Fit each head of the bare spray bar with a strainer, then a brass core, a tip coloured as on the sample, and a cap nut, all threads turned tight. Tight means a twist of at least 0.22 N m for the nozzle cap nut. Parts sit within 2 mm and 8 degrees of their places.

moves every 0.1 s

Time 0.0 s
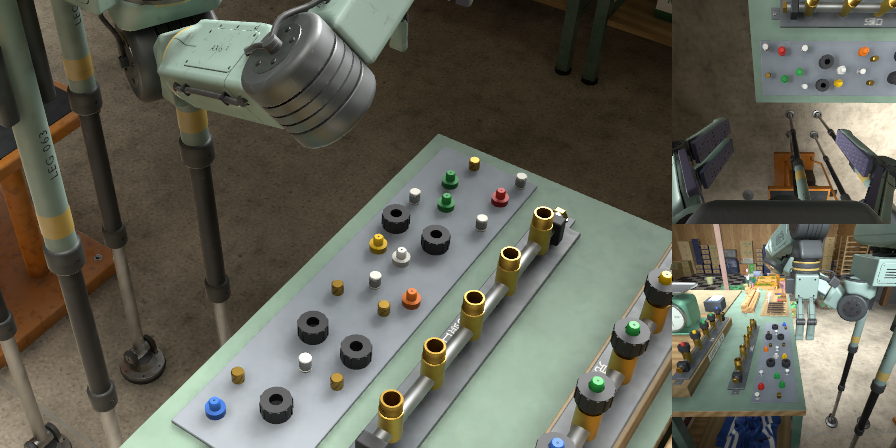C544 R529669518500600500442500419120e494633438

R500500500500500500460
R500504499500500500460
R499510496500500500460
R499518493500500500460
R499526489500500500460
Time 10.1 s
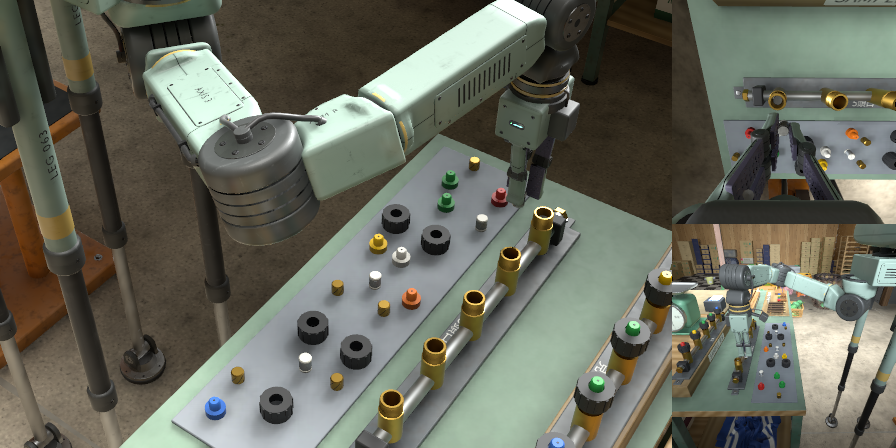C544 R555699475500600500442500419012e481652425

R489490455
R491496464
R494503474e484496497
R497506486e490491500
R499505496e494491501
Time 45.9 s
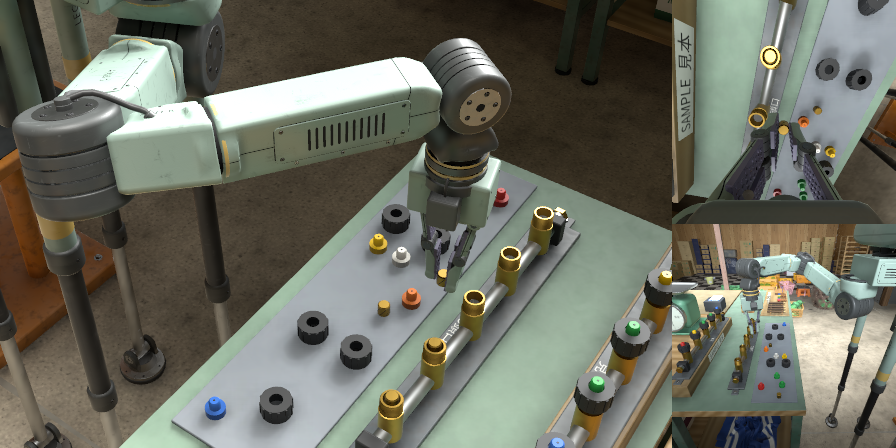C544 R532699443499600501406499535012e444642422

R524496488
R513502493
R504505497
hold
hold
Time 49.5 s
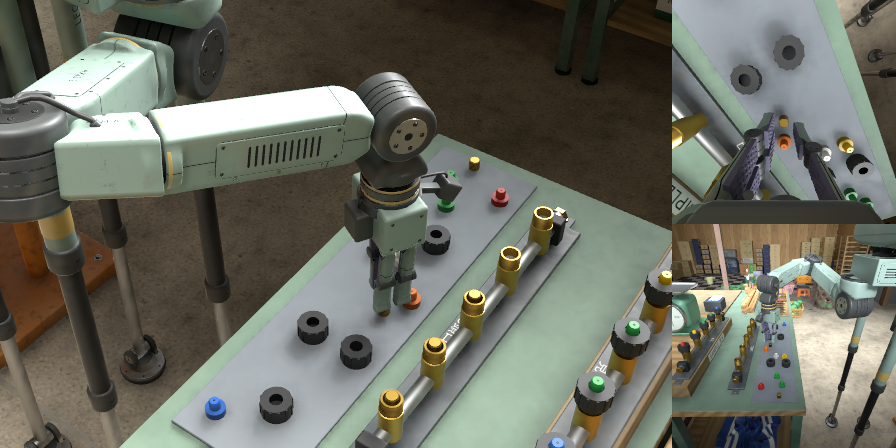C544 R514715451500600500459500591024e429644424

hold
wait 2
R500505500
R499511500
R500512500
R500510500
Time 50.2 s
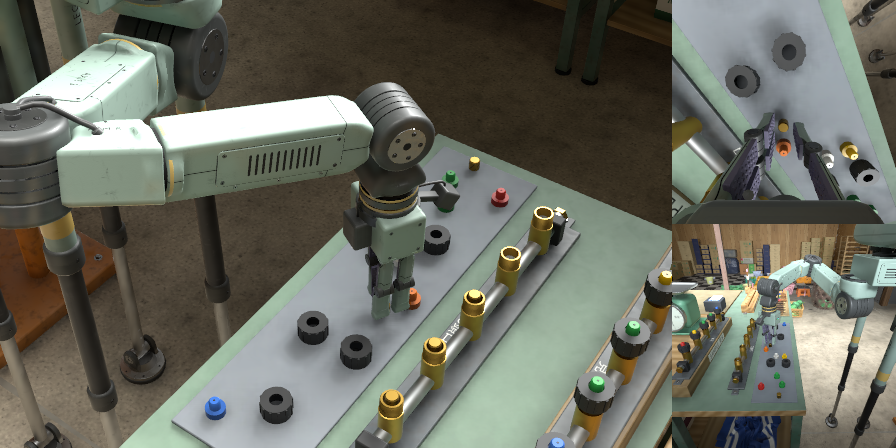C544 R514718451500600500459500591024e429646424

R500506500
R500503500500500500486
hold
hold
hold
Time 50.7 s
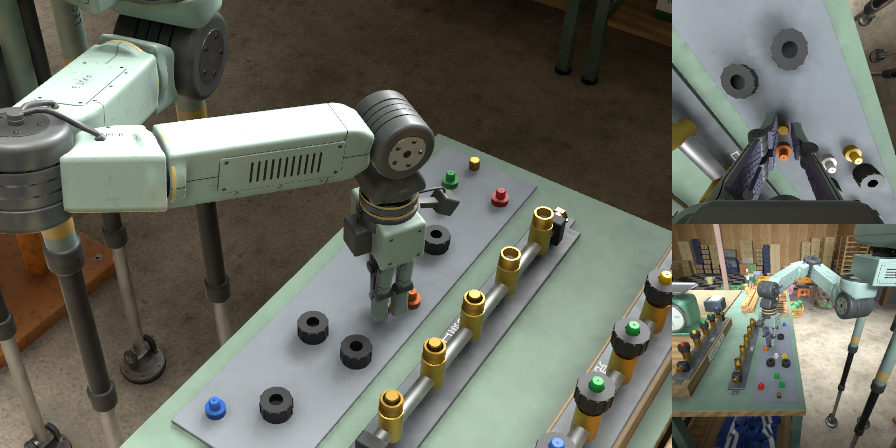C544 R514720451500600500459500591013e429646423

hold
R500499500500500500495
R500498500
R501494500
R503488500
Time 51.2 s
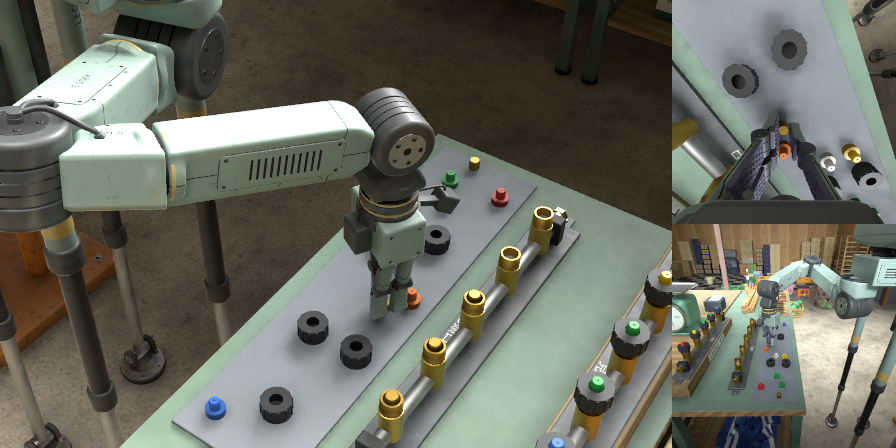C544 R514719451500600500459500591012e429646424

R510481502
R519477504
R529476505
R537477506
R540479506e541499496
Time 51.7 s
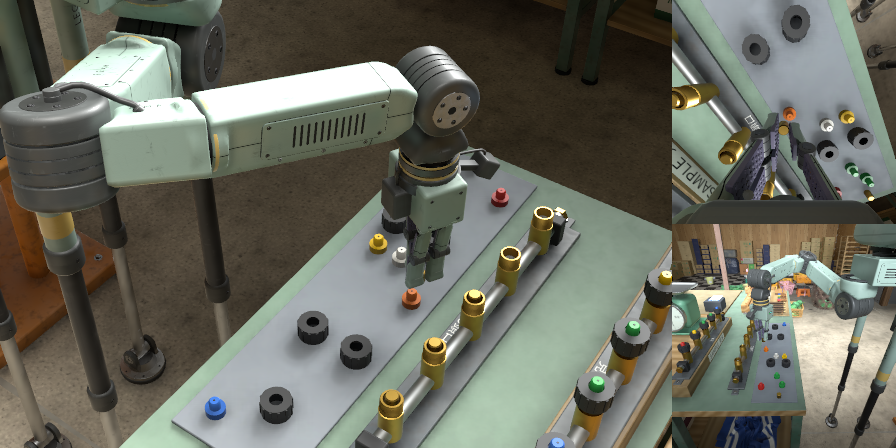C544 R526707453499600500459500591012e442640423

R541480507e543509495
R541482507e542504499
R540484506
R533490505
R524498504
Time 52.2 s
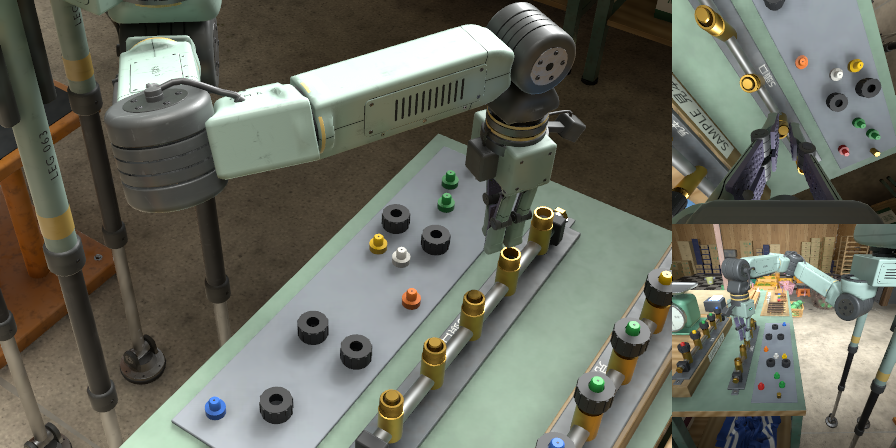C544 R546698457499600500459499591012e464640424

R512503502
R504505501
hold
hold
hold
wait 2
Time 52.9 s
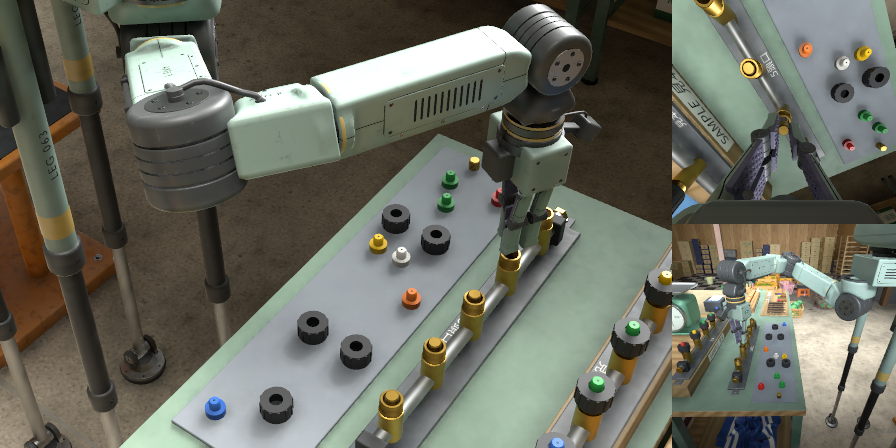C544 R551699458500600500459500591012e467641424

R500504499
R500508499
R500510500
R500509500
R500506500
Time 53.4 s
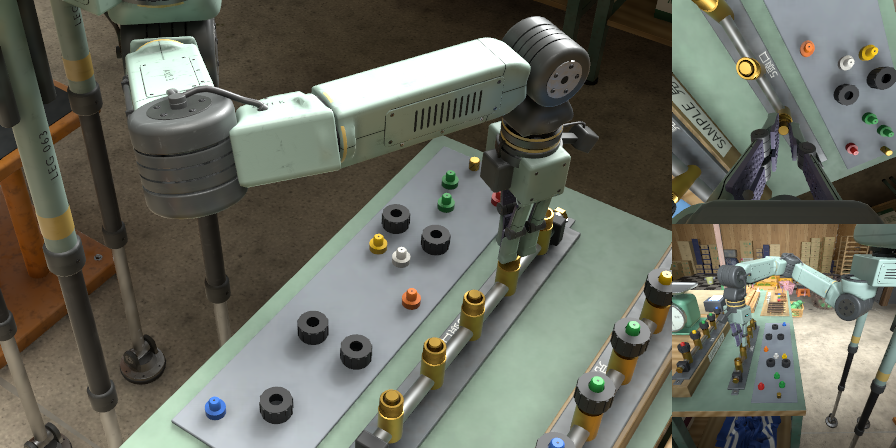C544 R551703457500600500459500591012e467643424

R500503500500500500511
hold
hold
hold
R500499500
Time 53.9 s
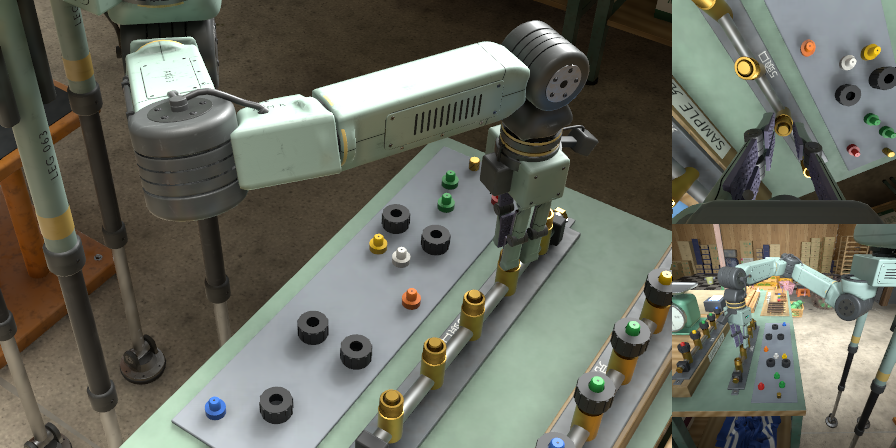C544 R551704457500600500459500591023e467643424

R500493501
R500486503
R499483515
R499485529
R499497541e516496505
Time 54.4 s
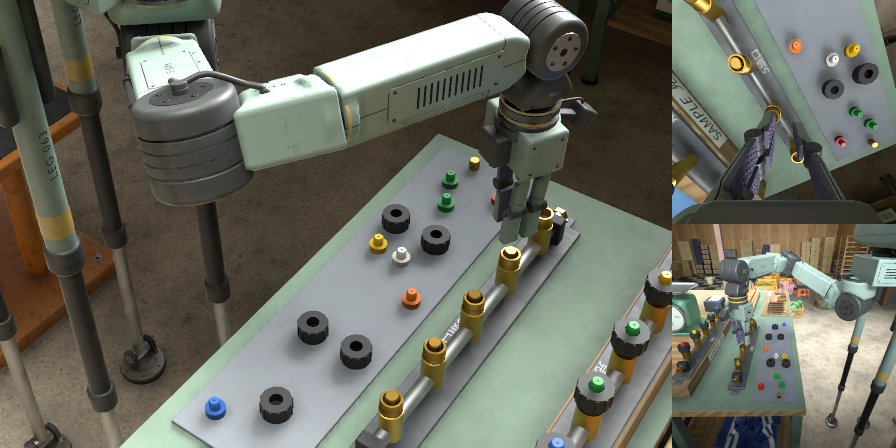C544 R551697464500600500459500591023e469639425

R498509550e524512501
R498515553e530515503
R498516553
R498517553
R498516551
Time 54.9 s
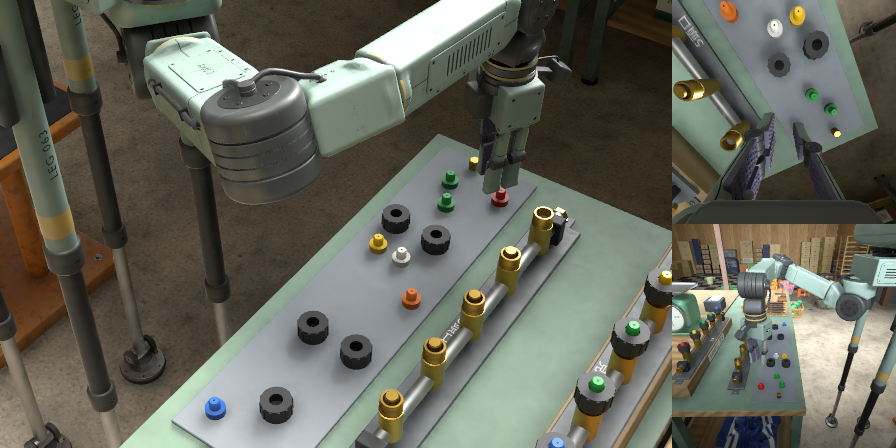C544 R549705492500600499459500591023e485642429

R498517552
R498517550
R498514540
R499512529
R500509516
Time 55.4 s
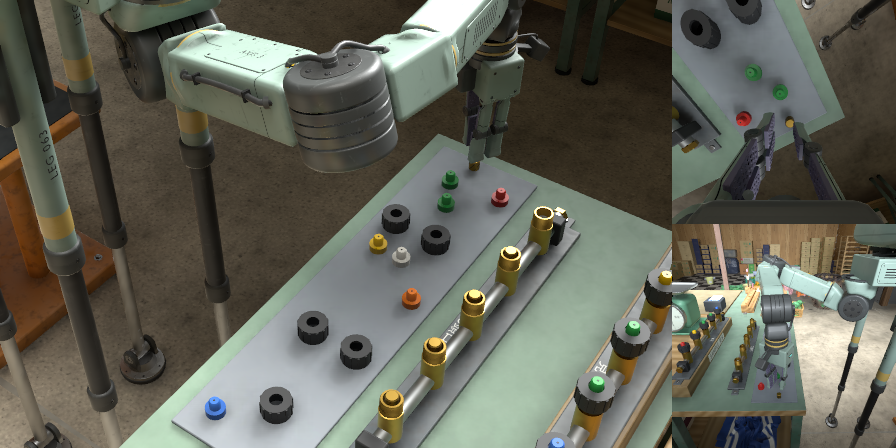C544 R548713516499600499459500591023e502642440

R500506506
R500503501
hold
hold
hold
hold
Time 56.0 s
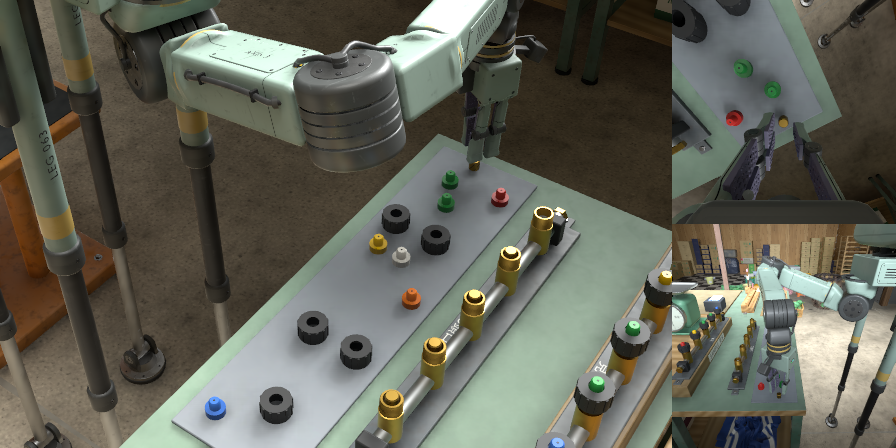C544 R548715518500600500459500591023e503643440

R500505500
R500511500
R500512500
R500510500
R500507500
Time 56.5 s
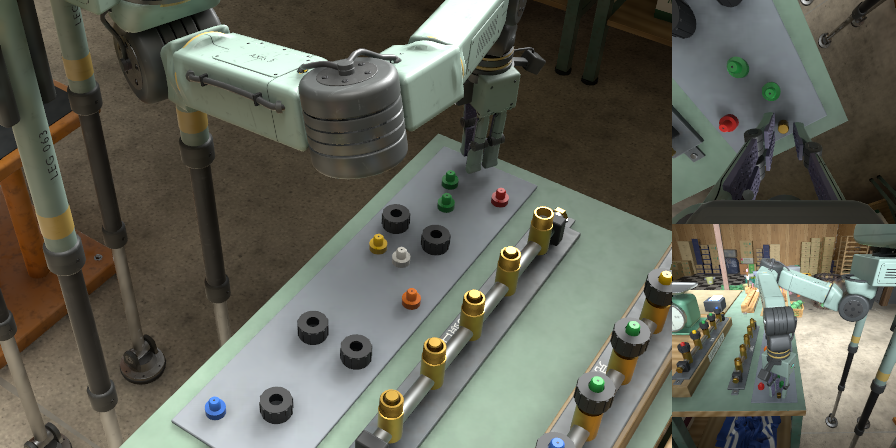C544 R548720518500600500459500591023e504645440

R500504499500500499486
hold
R500499500500500500500
hold
hold
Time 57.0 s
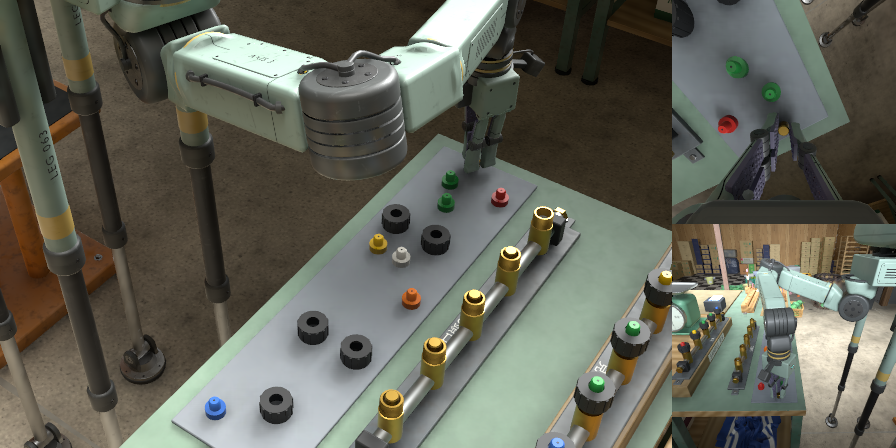C544 R548720518500600500459500591013e504645440

R500500500500500500495
R500499500500500500495
R501493498
R502487494
R505484483
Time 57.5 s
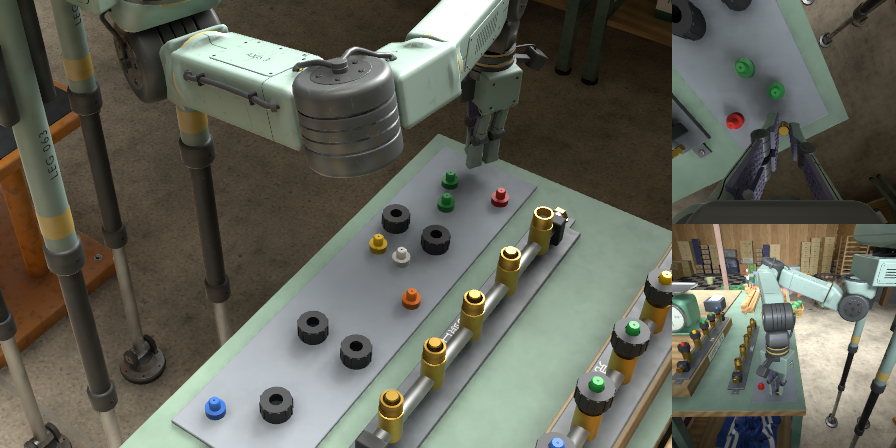C544 R549716516500600500459500591013e503644439

R509482472
R513479463
R514478459
R516478456
R515478457
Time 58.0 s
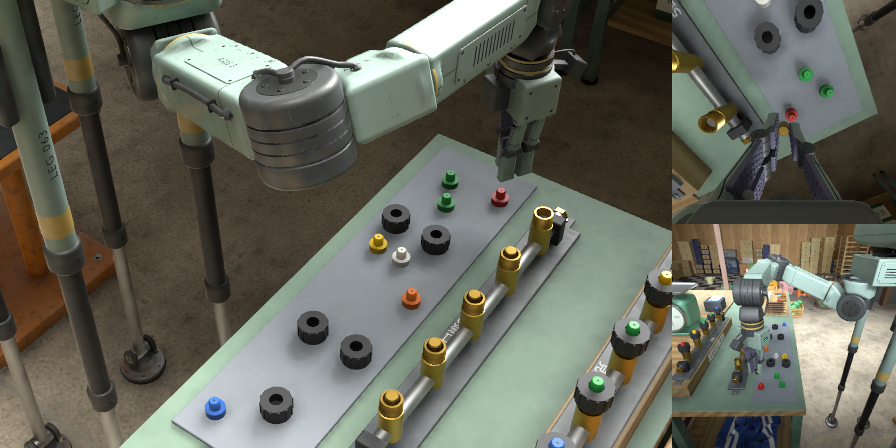C544 R557705494500600500459500591013e492642433

R515479456
R515481457
R512489464
R509496473
R505503486
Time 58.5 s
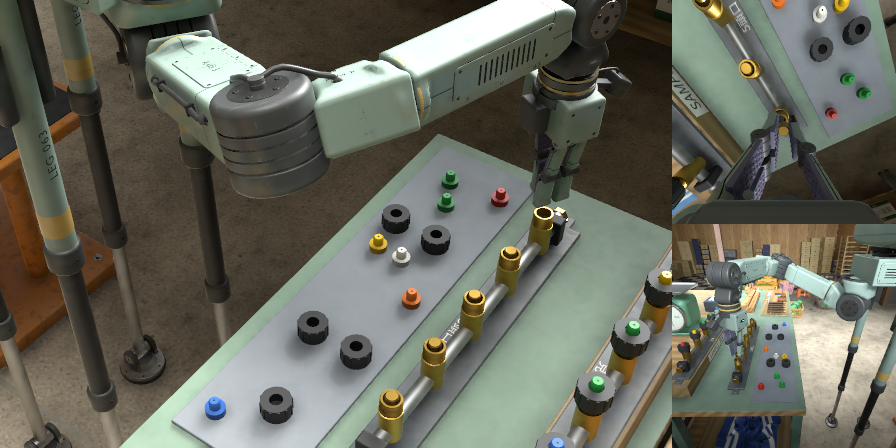C544 R563698475500600500459500591013e485642430

R502505496
R500504500
hold
hold
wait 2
R500504500
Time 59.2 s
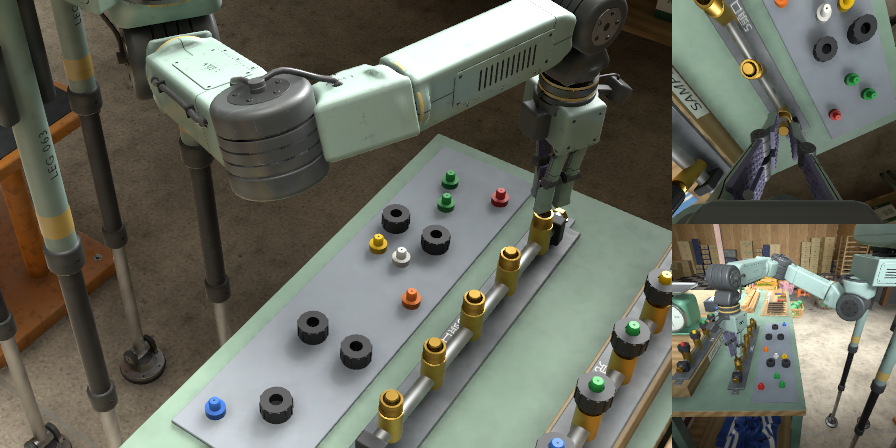C544 R563699475500600500459500591013e485642429

R500508500
R500509500
R500509500
R500506500
R500503500500500500511
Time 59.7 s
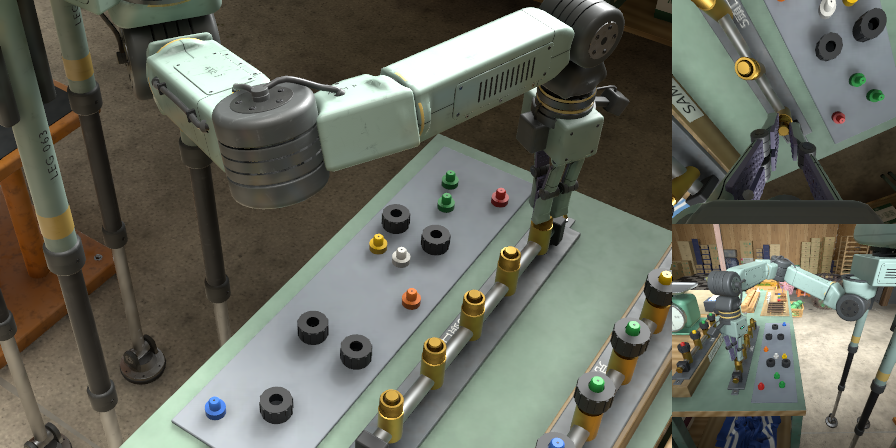C544 R563704475500600500459500591013e485644429

hold
hold
hold
R500499500
R500494500
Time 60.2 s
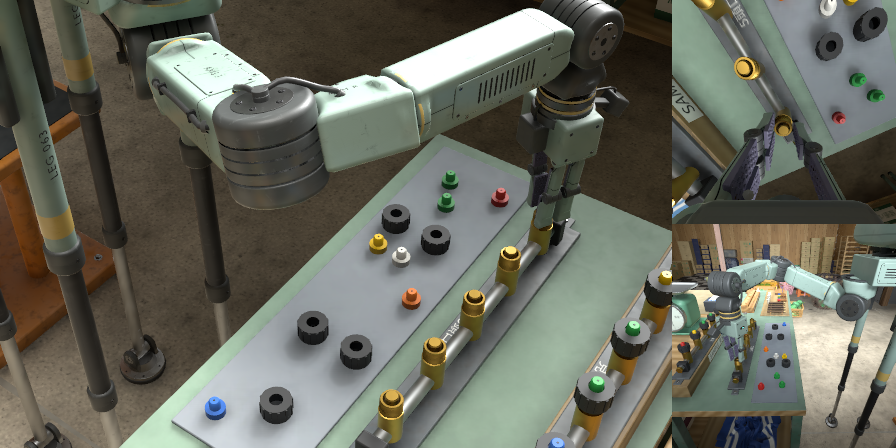C544 R563704475500600500459500591024e485644429

R499488503
R495488514
R492493527e506496504
R489501537
R487509540
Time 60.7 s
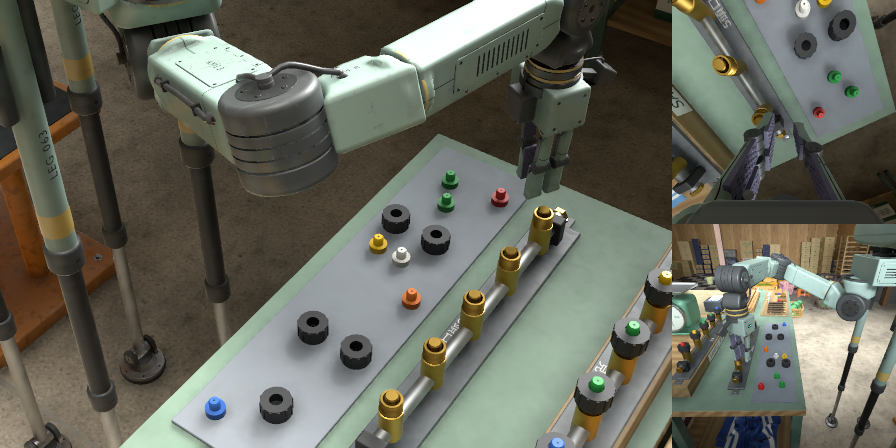C544 R560700485500600500459500591024e488642431

R488519540
R490526534
R493527522
R496523510
R499516503
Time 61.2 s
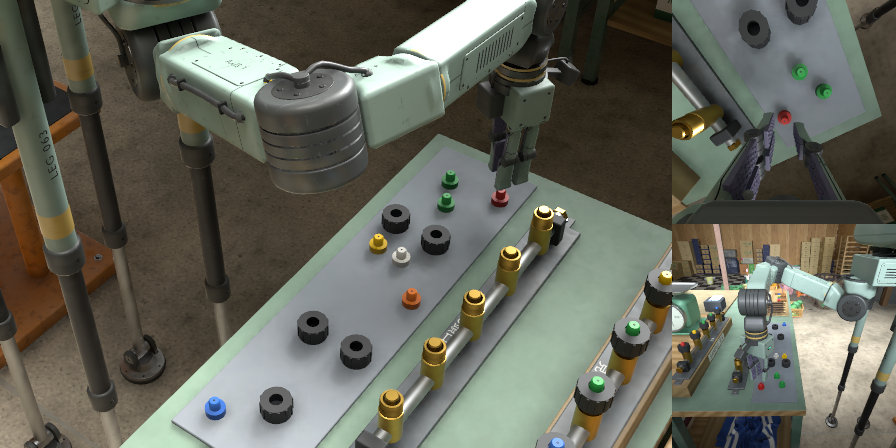C544 R555713500500600500459500591024e495644434

R500508501
R500503500
hold
hold
hold
hold
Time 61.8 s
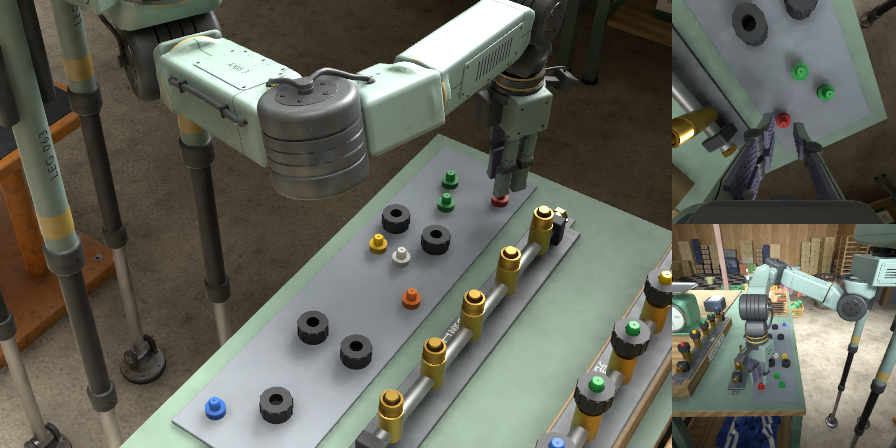C544 R555715500500600500459500591024e495645433

R500505500
R500511500
R500512500
R501510500
R500507500
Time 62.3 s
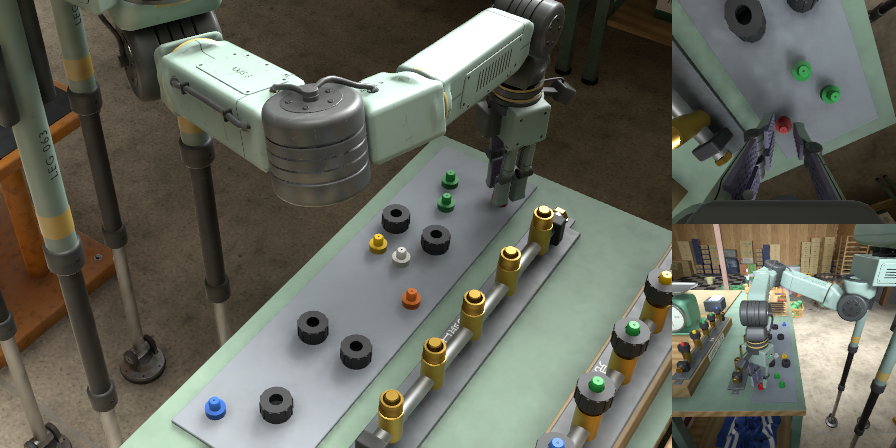C544 R555719500500600500459500591024e496648433

R500504500500500500484
hold
R500499500
hold
hold
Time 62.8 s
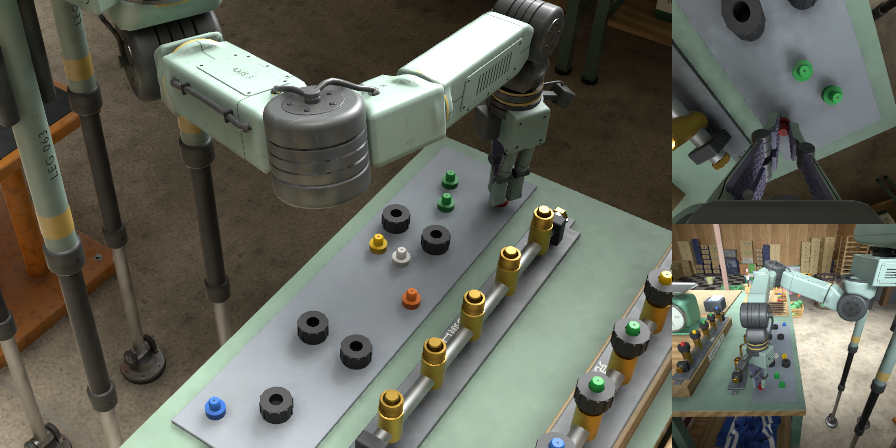C544 R555720500500600500459500591011e496648433

hold
R500498500500500500496
R500492500500500500504
R501485499
R502476495
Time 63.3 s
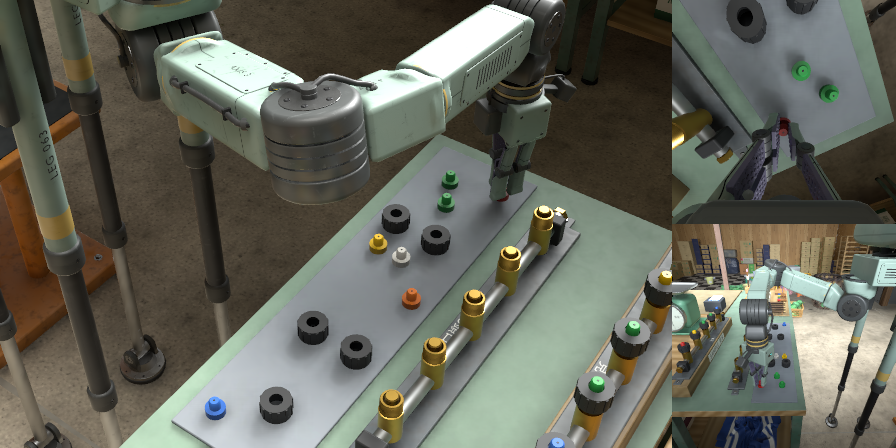C544 R555717500500600500459500591010e495646433

R503468489
R506466478
R510467468
R513473461
R513480459
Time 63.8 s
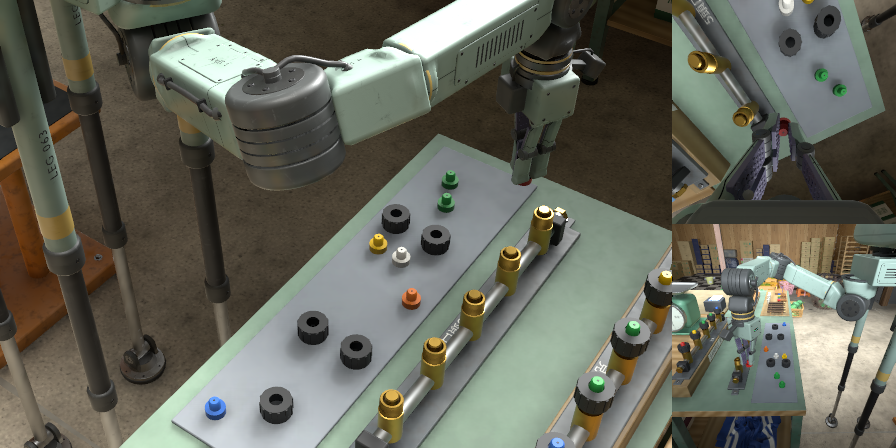C544 R560700487500600500459500591010e488641431

R511490464
R508498474
R505504486
R502506496
R500504500
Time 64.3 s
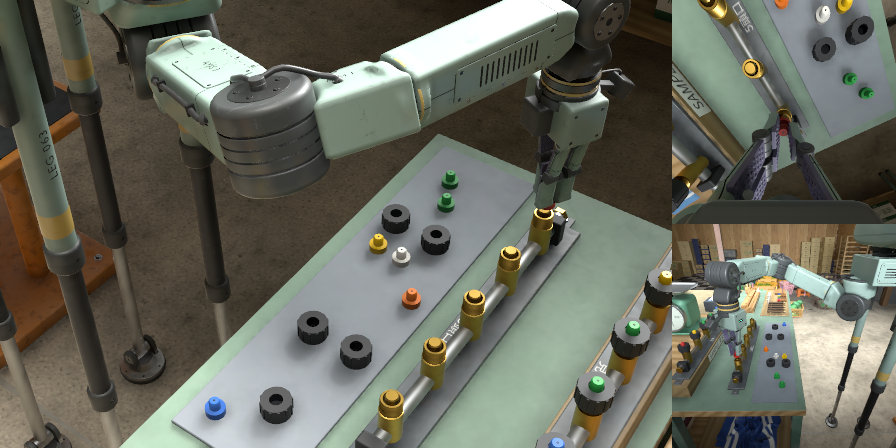C544 R564698475500600500459500591010e485642430

hold
hold
hold
hold
R500503500
R500506500
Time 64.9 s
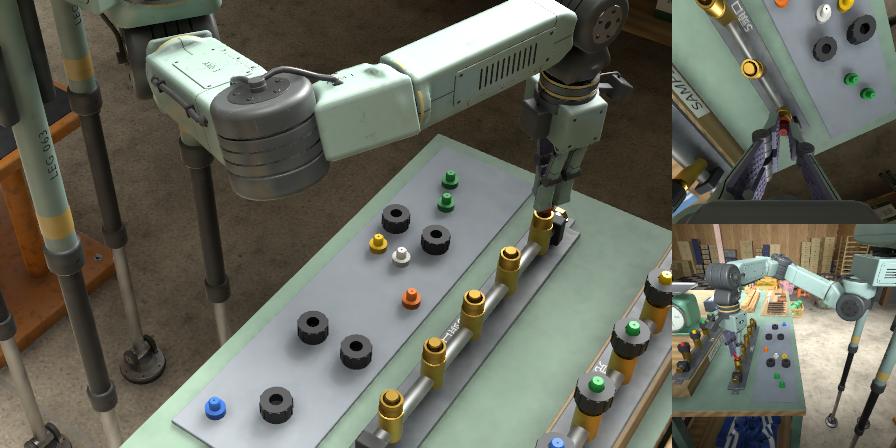C544 R563699475500600500459500591010e485642430

R500507500
R500506500
R500504500
R500502500500500500514
hold
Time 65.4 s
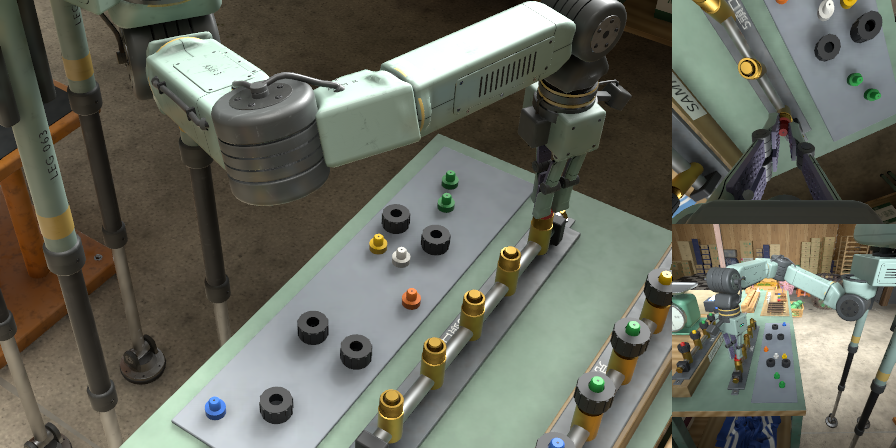C544 R563702475500600500459500591012e485643429

hold
hold
hold
hold
R500499500
R500494500
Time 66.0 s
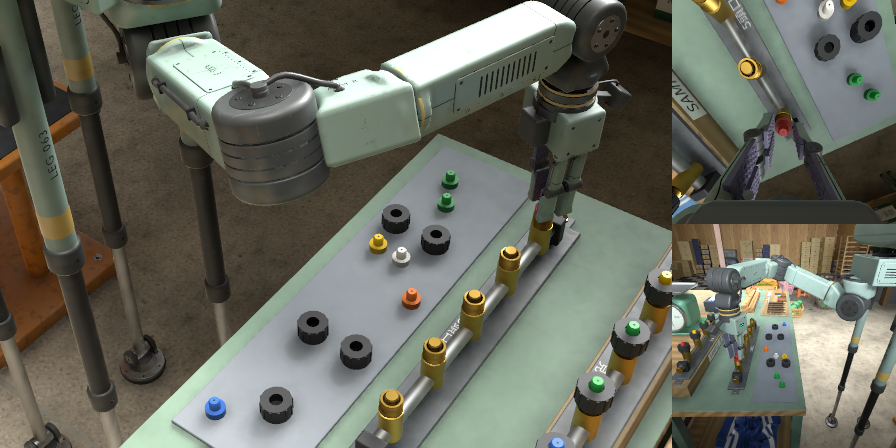C544 R563701475500600500459500591024e485643429

R499488501500501500500
R493483501500504500500
R485482501500508500500
R474491502500512500500
R465503503500516500500
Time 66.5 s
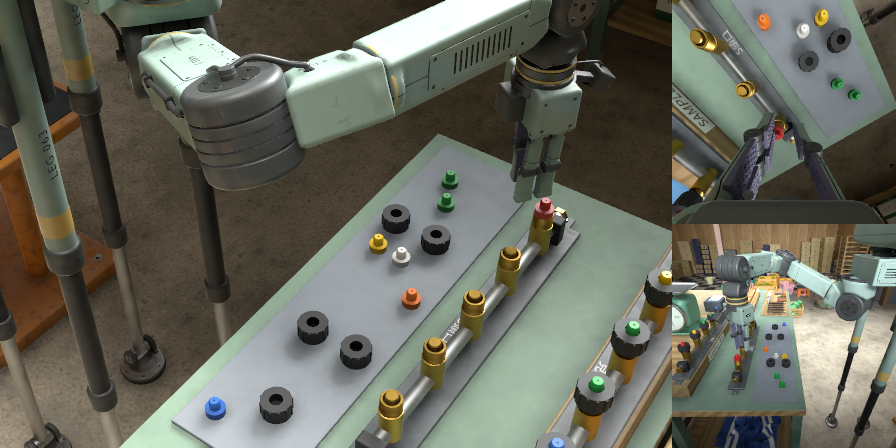C544 R555695476500600500472500596024e479638429

R462512503500518500500e469499491
R461516503500518500500e471511488
R462517503501517501500e474520487
R463517503501518501500e472514490
R463517503500518501500
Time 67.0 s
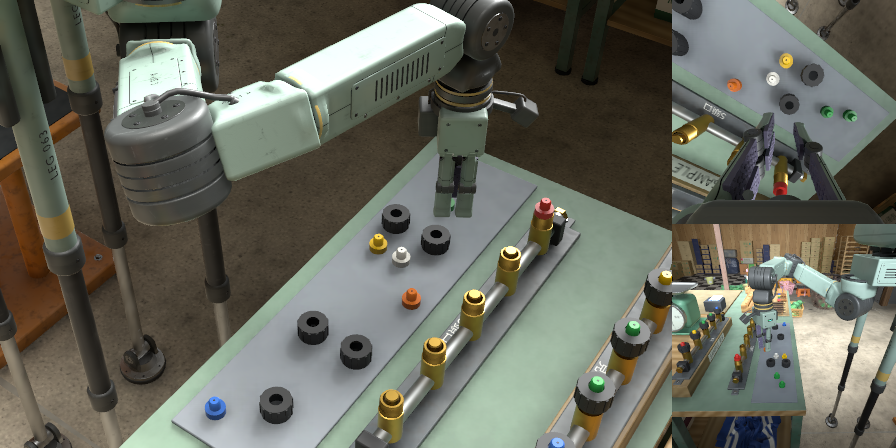C544 R534703477501600500507500600024e463643423

R463517503500517501500
R462518503500518501500
R464518503501518500500
R470515503501518500500
R479512502500517501500
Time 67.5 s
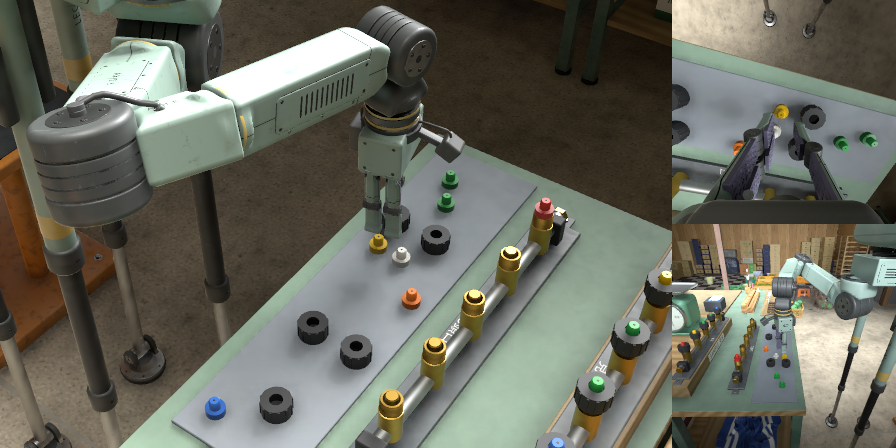C544 R516712479501600500537500593024e446643422

R489509501500514501500
R497506500500510500500
R500503500500506500500
hold
hold
hold
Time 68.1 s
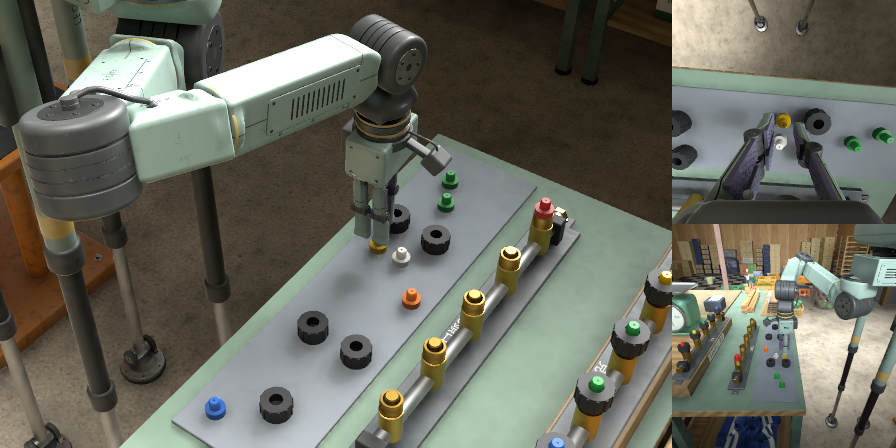C544 R514715479500600500551500586024e444642422

hold
R500505500
R500511500
R501512500
R501510500
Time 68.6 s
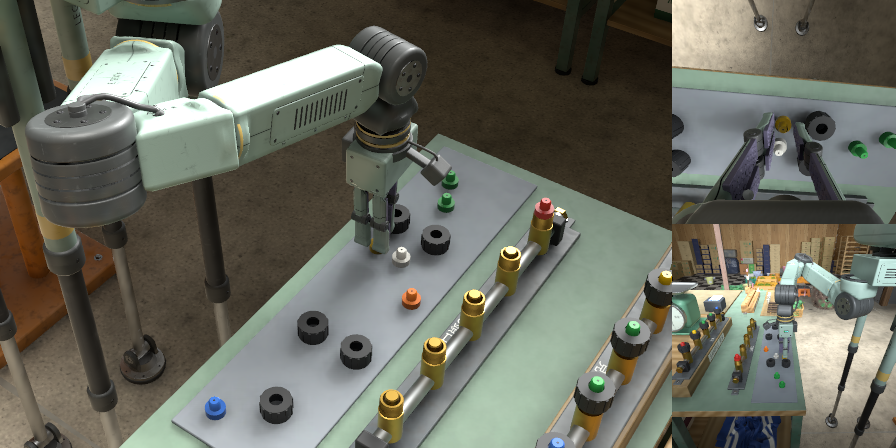C544 R514719479500600500551500586024e445643422

R500506499
R500503500500500500484
R500501500
hold
hold
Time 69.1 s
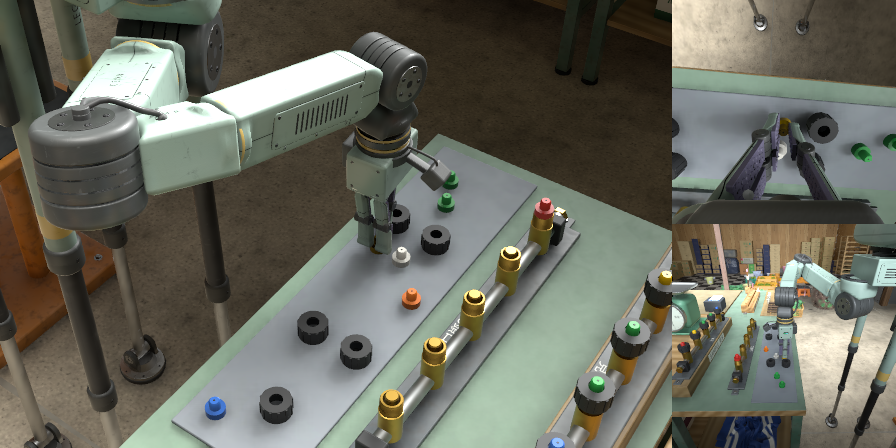C544 R514720479500600500551500586011e445644422

R500499500500500500496
hold
R500499500500500500496
R500493500500500500504
R502485499
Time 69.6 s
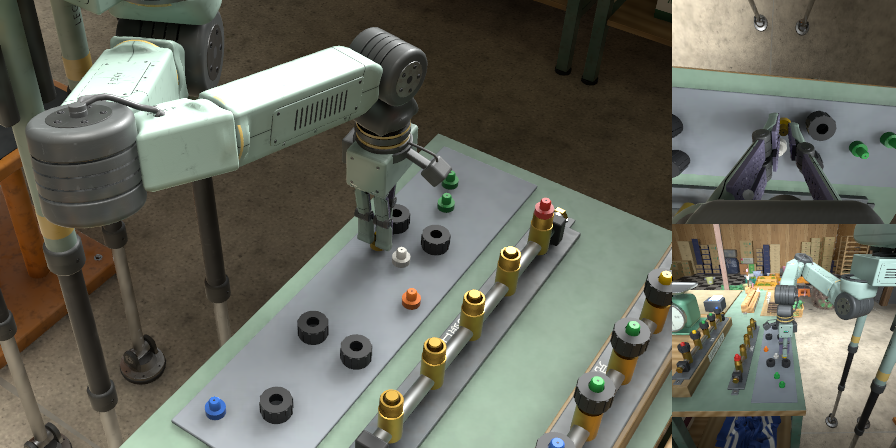C544 R514718479500600500551500586010e445643422

R508477495
R516472490
R528472484
R537475480e521497500
R541479477
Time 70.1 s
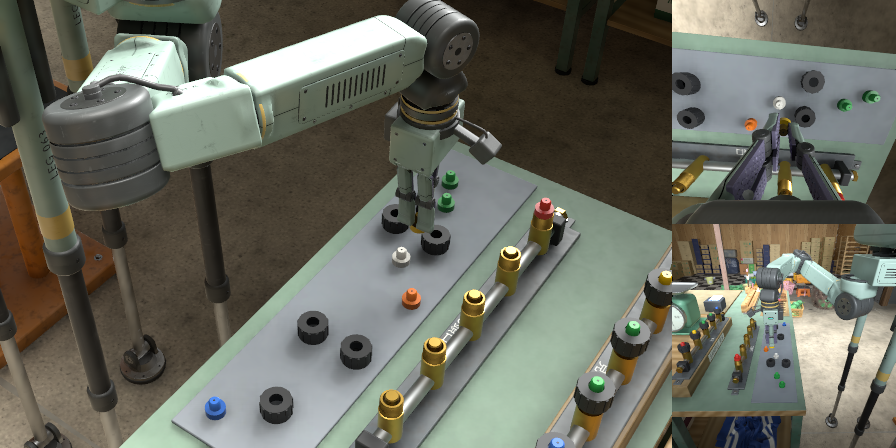C544 R528703471500600501551500586010e450640423

R542482476
R543484475
R543486476
R535493480
R525499485
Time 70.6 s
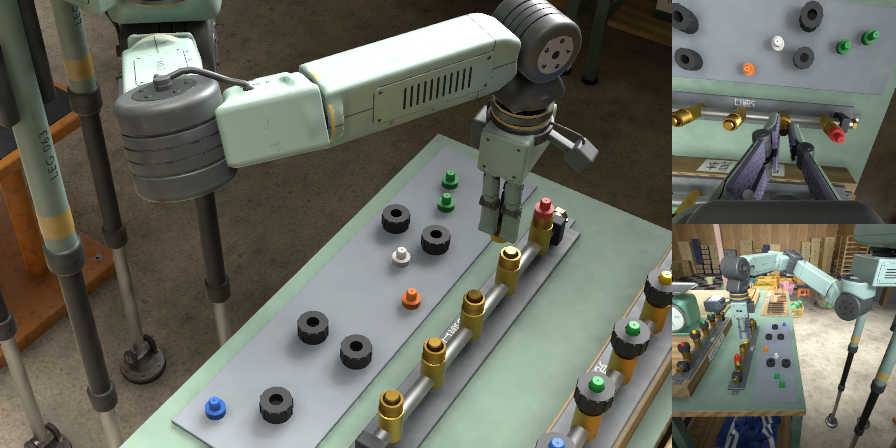C544 R549697459499600501551500586010e465638425

R513504492
R504506497
R500504500
hold
hold
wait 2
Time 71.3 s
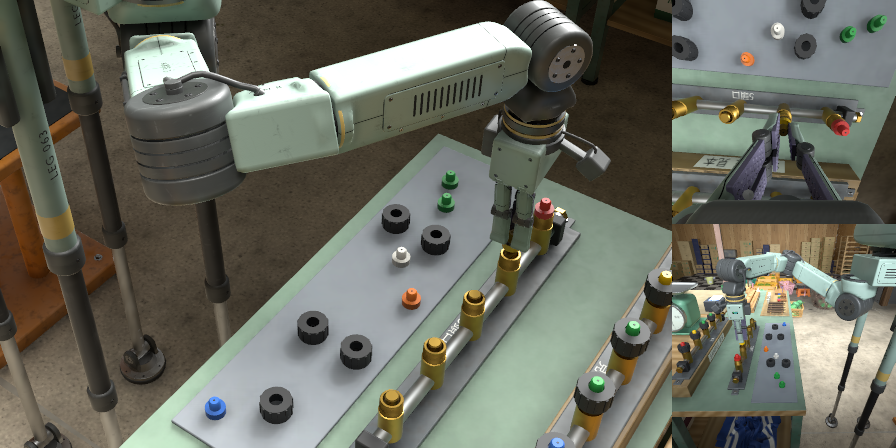C544 R551698458500600500551500586010e467639425

R500503500
R500506500
R500507500
R500506500
R500504500
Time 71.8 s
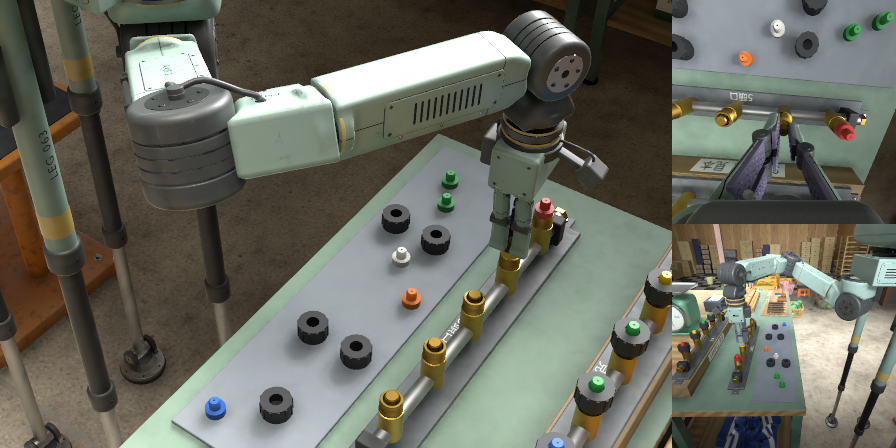C544 R551701457500600500551500586010e467641424

R501502500500500500514
hold
R500500500
hold
R500499500
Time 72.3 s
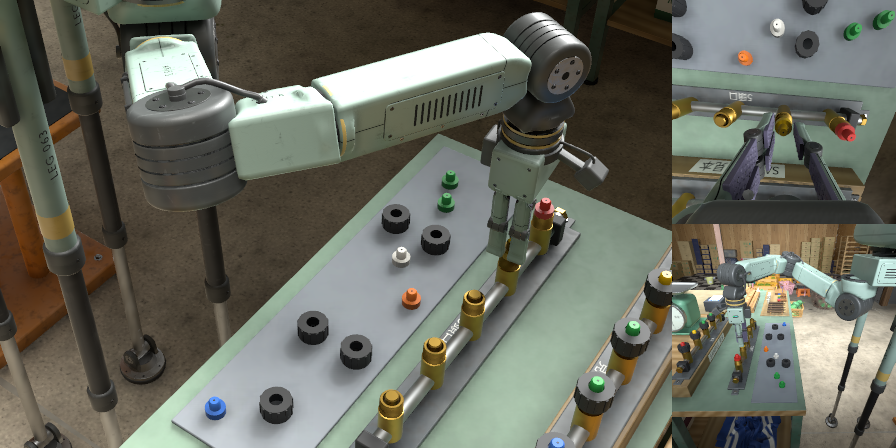C544 R551702457500600500551500586024e467641424

R500493501
R499486502
R497482511
R495483522e504494503
R493496535e511509499
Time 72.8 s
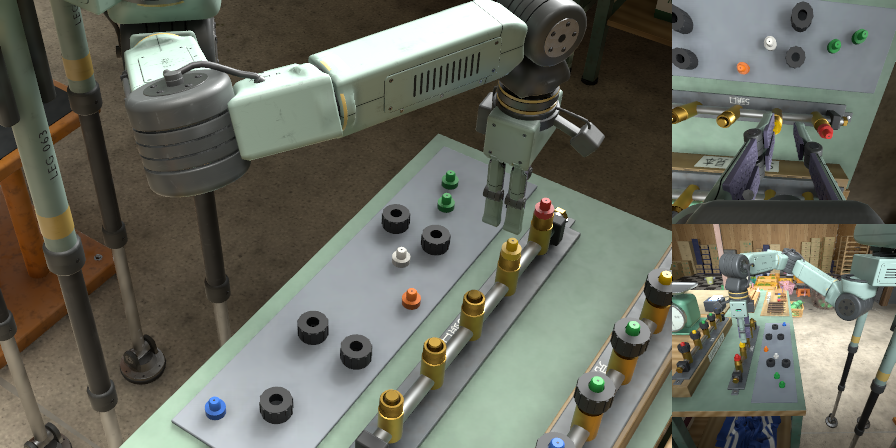C544 R550695463500600500551500586024e468638425

R491509543e514513498
R490517546e516507501
R490519546
R490521546
R489521546
